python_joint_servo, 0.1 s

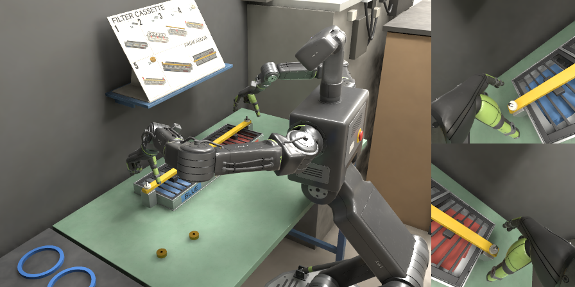R joints 82 73 -78 119 61 -72 55, 475 -315 120, 0 0 -100, 100 -10 0, 96, tips 15 -12 123, 24 106 124, 6 106 126, -10 41 66, -22 39 60. L joints 116 60 -122 101 78 -49 41, 547 303 120, -1 0 -100, -99 10 1, 96, tips 15 12 123, 23 -102 125, 6 -106 126, -10 -40 66, -22 -39 60. Torso joints 362. Base. Camera -328 1233 915, 47 -74 -48, -86 -51 -5
right.servo_j([1.435, 1.275, -1.359, 2.084, 1.056, -1.261, 0.963])
right.gripper.move(0.096)
right.move_thumb(0.015, -0.012, 0.123)
right.move_index(0.024, 0.106, 0.124)
right.move_middle(0.006, 0.106, 0.126)
right.move_ring(-0.010, 0.041, 0.066)
right.move_little(-0.022, 0.039, 0.060)
left.servo_j([2.031, 1.043, -2.125, 1.763, 1.353, -0.861, 0.722])
left.gripper.move(0.096)
left.move_thumb(0.015, 0.012, 0.123)
left.move_index(0.023, -0.102, 0.125)
left.move_middle(0.006, -0.106, 0.126)
left.move_ring(-0.010, -0.040, 0.066)
left.move_little(-0.022, -0.039, 0.060)
torso.move(0.362)
base.move(0.000, 0.000, 0.000)

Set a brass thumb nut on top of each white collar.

right.servo_j([1.437, 1.270, -1.357, 2.103, 1.055, -1.272, 0.975])
right.move_thumb(0.015, -0.011, 0.123)
right.move_index(0.024, 0.105, 0.124)
right.move_middle(0.006, 0.105, 0.126)
right.move_little(-0.021, 0.039, 0.059)
left.servo_j([2.037, 1.053, -2.125, 1.780, 1.347, -0.868, 0.729])
left.move_thumb(0.015, 0.013, 0.123)
left.move_index(0.024, -0.105, 0.125)
left.move_middle(0.006, -0.107, 0.126)
left.move_little(-0.021, -0.039, 0.059)
